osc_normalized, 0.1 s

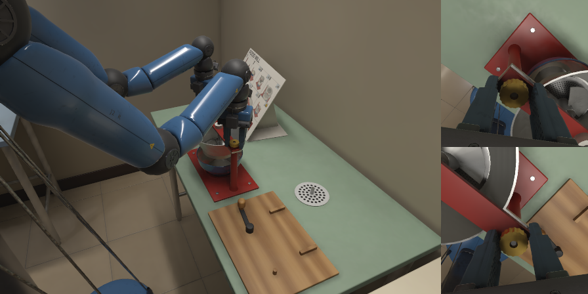R 568 -28 202, 0 1 -100, 62 -78 -1, 35. L 619 215 201, 0 0 -100, 31 -95 0, 39. Base. Camera 108 -618 721, 46 67 -58, 82 -58 -2

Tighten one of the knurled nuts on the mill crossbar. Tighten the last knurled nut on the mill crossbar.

[0.000, 0.000, 0.000, 0.000, 0.000, 0.263, 0.14, 0.000, 0.001, -0.002, 0.000, 0.000, 0.264, 0.17, 0.000, 0.000, 0.000]
